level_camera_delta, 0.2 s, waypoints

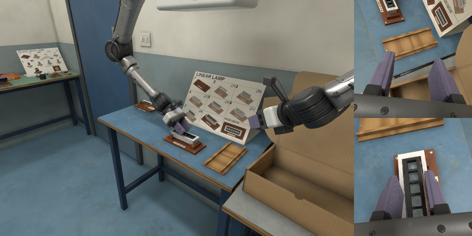R 31 450 834, 62 57 -54, -66 0 -75, 33. L 254 274 558, -28 57 77, 94 0 34, 50. Base. Camera 526, 0 42 91, 100 1 0

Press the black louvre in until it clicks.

R500491501 B500500500
